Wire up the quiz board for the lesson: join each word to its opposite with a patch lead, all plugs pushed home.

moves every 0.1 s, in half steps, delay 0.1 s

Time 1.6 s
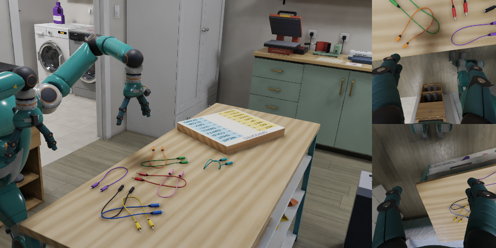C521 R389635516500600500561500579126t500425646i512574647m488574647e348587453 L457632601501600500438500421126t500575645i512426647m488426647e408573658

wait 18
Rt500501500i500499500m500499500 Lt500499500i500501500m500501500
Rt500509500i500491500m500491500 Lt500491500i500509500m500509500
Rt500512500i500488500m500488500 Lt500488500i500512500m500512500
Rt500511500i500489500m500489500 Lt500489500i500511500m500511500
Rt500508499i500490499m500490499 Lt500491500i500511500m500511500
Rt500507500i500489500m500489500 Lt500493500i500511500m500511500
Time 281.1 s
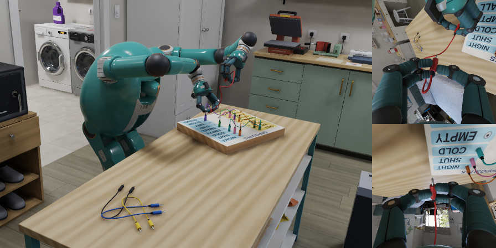C521 R537640652541577451576501565005t500488629i512509630m488509630e479583616 L552600652458567439558572539003t500512629i512490632m488495631e555594751

R534558498
R525552497
R517548496
R510544497
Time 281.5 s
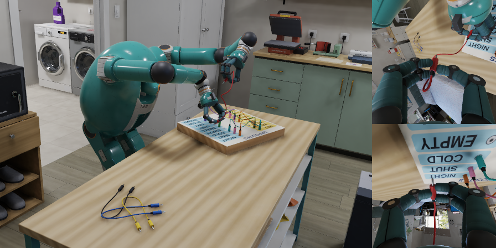C521 R546652653541577451576501565005t500488629i512509630m488509630e483591620 L552600652458567439558572539003t500512629i512490632m488495631e554594751

R506536497
R504528499
R502522498
R500514500
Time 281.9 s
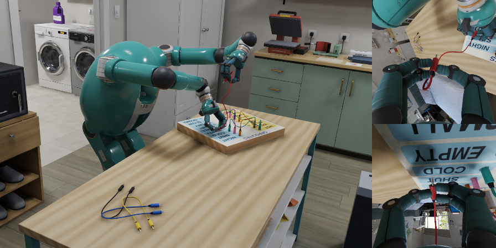C521 R548661652542577451576500565005t500488629i512509630m488509630e484596620 L552600652458567439558572539003t500512629i512490632m488495631e554594751

R500508500
R500504500
R500502500 Lt500495498i500511492
hold
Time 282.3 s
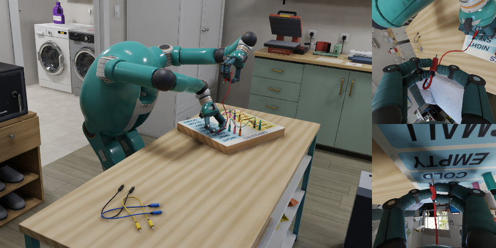C521 R548664652542577451576500565005t500488629i512509630m488509630e484598620 L552600652458567439558572539003t500512629i512490632m488495631e554594751

hold
Rt500508496i500492496m500491495
Rt500501499i500498499m500498499
Rt500499500i500501500m500501500
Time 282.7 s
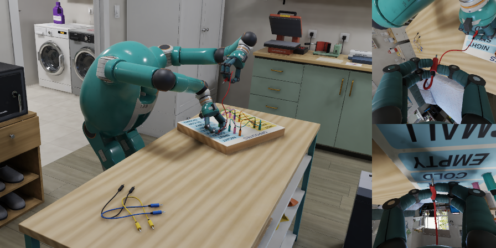C521 R548664652542577451576500565005t500488629i512509630m488509630e484598620 L552600652458567439558572539003t500513630i512490631m488495630e554594751

Rt500498500i500503500m500503500
Rt500497500i500504500m500504500
Rt500494500i500507500m500507500
Rt500490500i500510500m500510500
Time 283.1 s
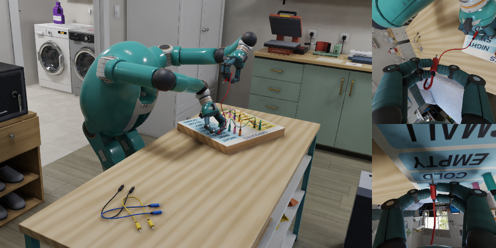C521 R548664652542577451576500565010t500485630i512512630m488512630e484598620 L552600652458567439558572539003t500513630i512490631m488495630e554594751

Rt500493500m500509500
Ri500506500
hold
hold
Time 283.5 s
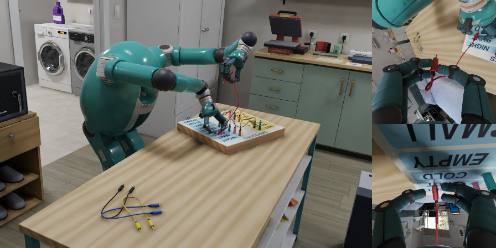C521 R548664652542577451576500565027t500477630i512521630m488521630e484598620 L552600652458567439558572539003t500513630i512490631m488495630e554594751

hold
hold
hold
R500500500502500500500 L498496500
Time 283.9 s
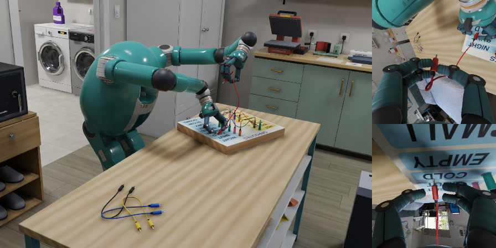C521 R548664652542577451576500565029t500476630i512522630m488522630e484598620 L552600652458567439558572539003t500513630i512490631m488495630e554594751

R498498502507500505500 L495484495
R496496503513500512500 L493472493
R493494505518500516500 L491470493
R493492507522500517500e489486489 L491470493
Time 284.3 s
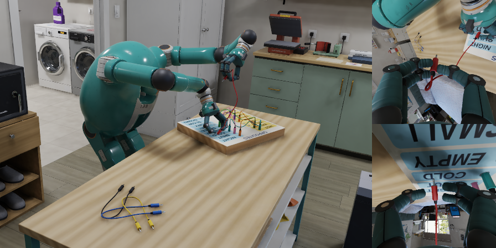C521 R548664653538581455576500565029t500476630i512522630m488522630e484597619 L551596651458567439558572539003t500513630i512490631m488495630e554592749

R493492507522500517500e489486489 L491470491
R495492507522500517500e493496491 L493476493
R495496507520500517500
R496494503514500514500 L500498500
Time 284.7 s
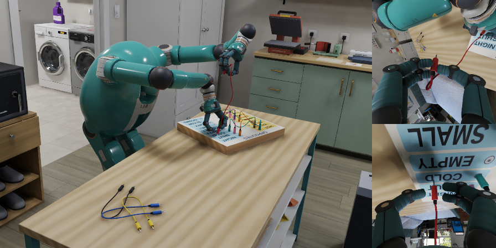C521 R546663655527591469576500565029t500476630i512522630m488522630e482595617 L549590649458567439558572539003t500513630i512490631m488495630e553588747

R496494503511500510500 Lt500494497i500511492m500499500
R497498504507500507500
hold
R500500500
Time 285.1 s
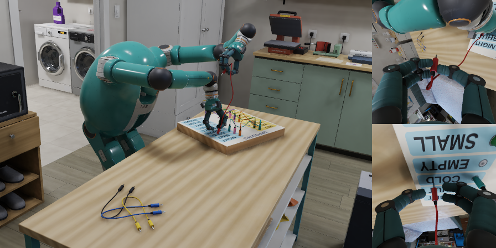C521 R545662656520595477576500565029t500476630i512522630m488522630e481596616 L549590649458567439558572539003t500513630i512490631m488495630e553588747

hold
hold
hold
R500500500502500500500
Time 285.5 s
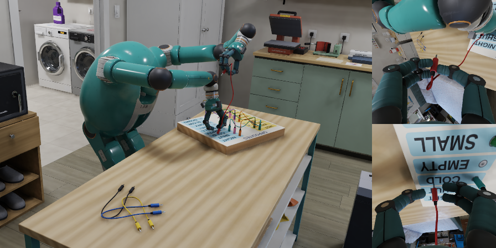C521 R545662656519596477576500565029t500476630i512522630m488522630e481596616 L549590649458567439558572539004t500513630i512490631m488495631e553588747

hold
R503500496500502500500
R510502489497502504500
R516504482497502506500
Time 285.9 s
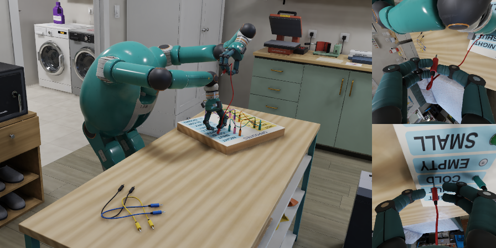C521 R545662655519596478576500565029t500476630i512522630m488522630e481596616 L549590649458567439558572539004t500513630i512490631m488495631e553588747

R518504482497502506500
R512504485
R507502493
hold
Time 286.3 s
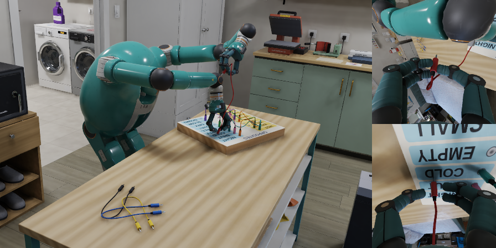C521 R549662652515596476577504564029t500476630i512522630m488522630e483597618 L549590649458567439558572539004t500513630i512490631m488495631e553588747

R500500500
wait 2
Rt500507500i500495500m500496500
hold
R502500498i500495500m500496500
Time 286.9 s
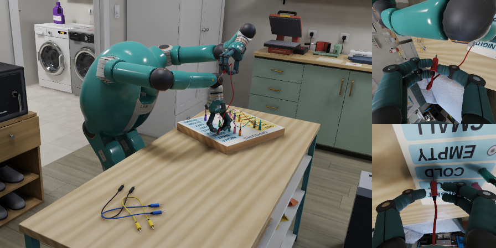C521 R549662652515596476577504564025t500479630i512521630m488521630e482597618 L549590649458567439558572539004t500513630i512490631m488495631e553588747

Ri500495500m500496500
Rt500502500i500495500m500496500
Ri500495500m500496500
Rt500503500i500495500m500496500
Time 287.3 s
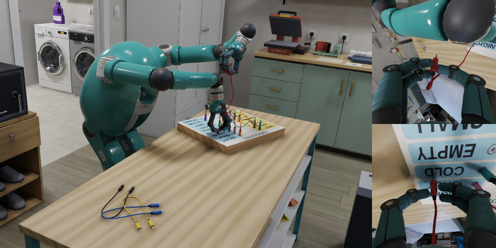C521 R549662651515596476577504564016t500483630i512516630m488517630e483597618 L549590649458567439558572539004t500513630i512490631m488495631e553588747

Rt500503499i500495500m500496500
Rt500504499i500495500m500496500
Rt500504500i500495500m500496501
Rt500499500i500501500m500496500
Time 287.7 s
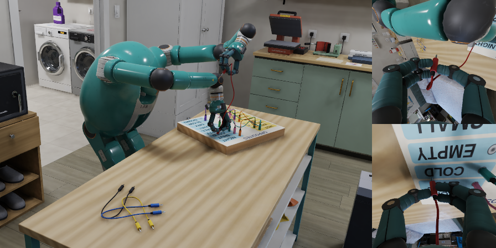C521 R549662652515596476577504564007t500487629i512510631m488512630e483597618 L549590649458567439558572539004t500513630i512490631m488495631e553588747

Rt500498500i500501499m500495500
Rm500495500
Rm500495500
Rt500503499i500498499m500500499
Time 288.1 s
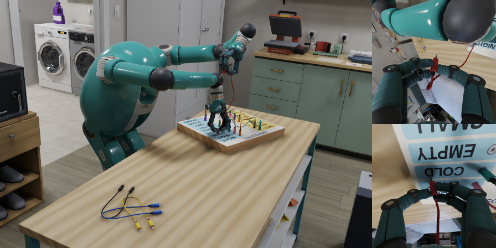C521 R549662652515596476577504564007t500485629i512511630m488507631e483597618 L549590649458567439558572539004t500513630i512490631m488495631e553588747

Rt500506497i500495498m500499498
Rt500506500i500495500m500499500
Rt500501500i500499500m500499500
Rt500503498i500497498m500498499
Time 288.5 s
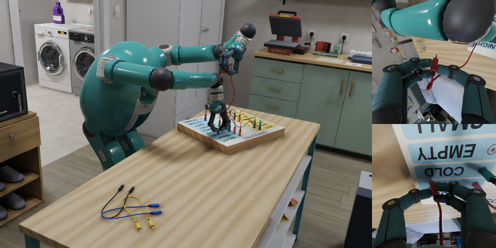C521 R549662652515596476577504564003t500488630i512511631m488506630e483597618 L549590649458567439558572539004t500513630i512490631m488495631e553588747

Rt500505496i500495496m500496497
Rm500496498
Rt500506497i500493497m500496499
Ri500493496m500498500
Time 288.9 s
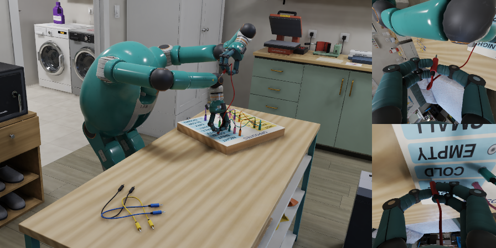C521 R549662651515596476577504564002t500488629i512511631m488503628e483597618 L549590649458567439558572539004t500513630i512490631m488495631e553588747

Ri500492496
Rt500504498i500493497m500501501
hold
hold
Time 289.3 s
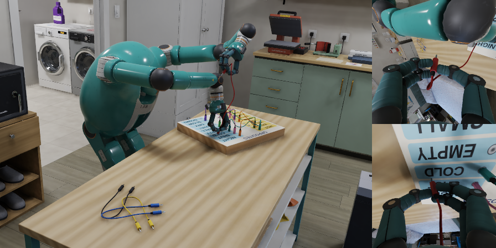C521 R549662652515596476577504564001t500488629i512511631m488502629e483597618 L549590649458567439558572539004t500513630i512490631m488495631e553588747

hold
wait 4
R496490501 L509500507500500498500
R488478502500498500500 L522502517
R473464505502494498500 L540506530501502496500
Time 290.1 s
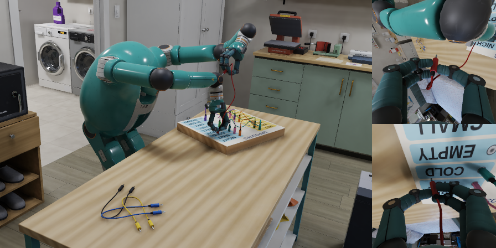C521 R548661652515596476577504564002t500488629i512511631m488502629e482596618 L550590650459567439558571539004t500513630i512490631m488494631e553588747

R455456506502492498500 L557514540501502494500
R436452512503490496500 L570526548501502490500e508502529
R427450521505488495500i500492496m500500501 L578538553502502488500e510504530
R426446529507486495500t500505497i500492495 L579546557502504486500e508512533
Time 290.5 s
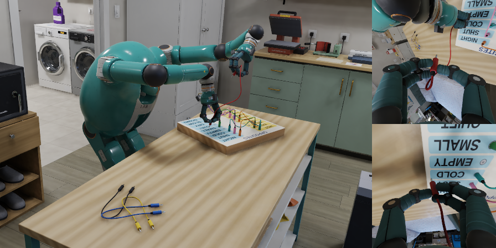C521 R539653653519596478573501568002t500488629i512511631m488502629e476591612 L561594658461570440562568539004t500513630i512490631m488494631e554589752

R429442535507484495500 L576556565504504482500e509518540
R444436545505482495500t500506496i500491494m500499499 L563558573504504482500e509522558
R461434553505482495500 L550560583504504482500
R488432563505480493500t500507496m500498499 L525552598505504480500
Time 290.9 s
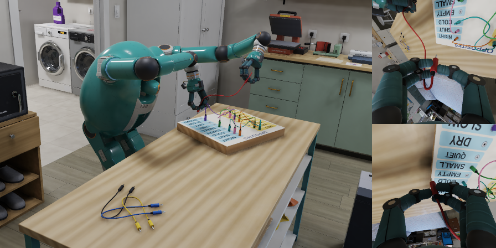C521 R524638662527595486563494578001t500488629i512511631m488502630e469584606 L579607674469576442572558538004t500513630i512490631m488494631e556592761

R515442569505480491500t500507497m500499500 L500542605505504478500t500493496i500508496m500504497
R541460568505482491500t500505498i500492496m500501501e537482541 L478528608505506478500
R560486564505482491500e543492542 L460518608505506480500
R570518552503482490500i500491495 L446510604504506482500
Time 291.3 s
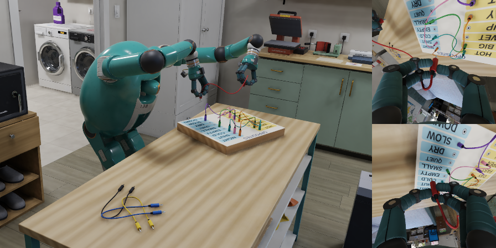C521 R529628677535594494550487585001t500489630i512511631m488502630e473578612 L578615697480582446581545537002t500512630i512490632m488497629e556598785

R569546539503484490500m500499500 L438510601504506482500e454478621
R555568525503486490500t500505497 L437516597506506483500e442468615
R542578516501486492500t500506496i500490494m500498499 L439526593506508483500e431460610
R529580508501488492500 L449552580506508485500e429466596
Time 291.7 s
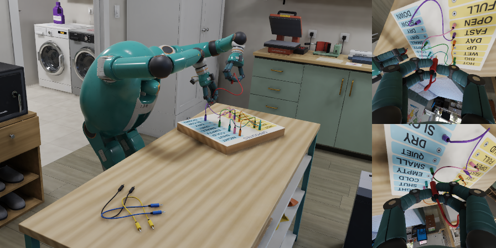C521 R542638685541591500539482590001t500489630i512511631m488502630e481584619 L565619719490586450588531536002t500512630i512490632m488497628e546594811

R517572506501492494500 L466578562506506487500e436468572
R510562501501494496500 L485594538506504489500
R506546501t500504498i500491495m500501501 L499594520504504488500
R502534498 L503590506503504490500
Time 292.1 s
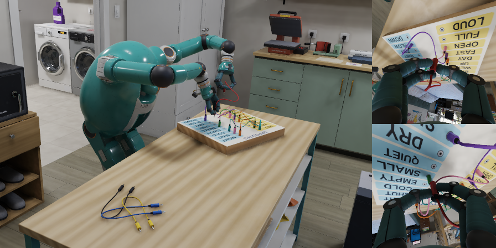C521 R546653686544590503533481592001t500489630i512511631m488502630e483594619 L559636731498588453592520533002t500512630i512490632m488497628e533587827

R500518500500500498500 L504578503503502492500
R500508500 L502562500
L502546500500502498500i500509495m500500501
L502532500500502498500
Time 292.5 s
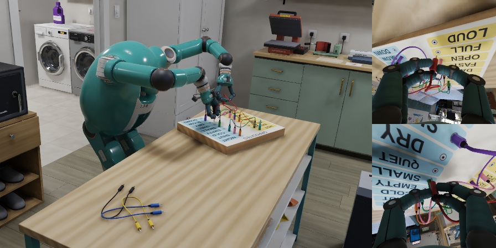C521 R546656686545589503533480592001t500489630i512511631m488502631e483597619 L560651731501589455594515532002t500512630i512490632m488497628e534591827

L500518500
L500508500
R498500500 L500502500
Lm500501499
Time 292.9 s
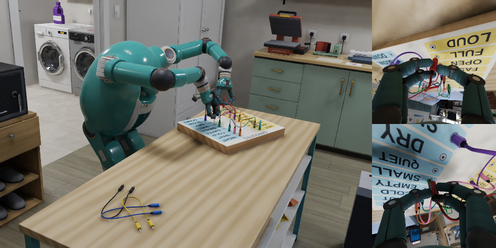C521 R546656686545589503533480592001t500489630i512511631m488502631e483597619 L560655731501589455594515531002t500512630i512490632m488497629e534593827

hold
hold
R500512498 L502510502504500503500
R498520500500500498500 L502522502507500507500
